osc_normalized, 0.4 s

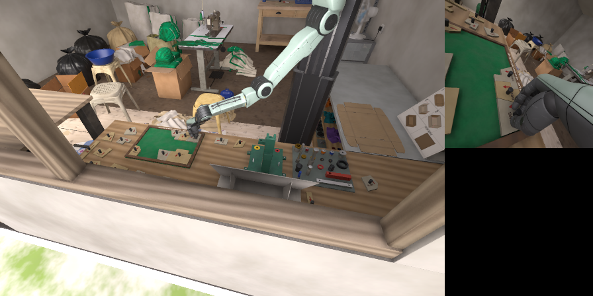R 583 -461 34, 0 0 -100, -29 -96 0, 12, tips 19 39 148, 31 70 150, 8 71 150, -13 51 70. Base. Camera 1260 282 886, -56 -43 -70, -59 81 -2

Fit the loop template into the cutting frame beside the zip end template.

[0.011, 0.124, 0.210, -0.001, 0.000, 0.133, 0.57, -0.001, -0.026, 0.000, 0.000, 0.052, 0.000, 0.000, 0.044, 0.000, 0.000, -0.016, 0.051, 0.000, 0.000, 0.000]
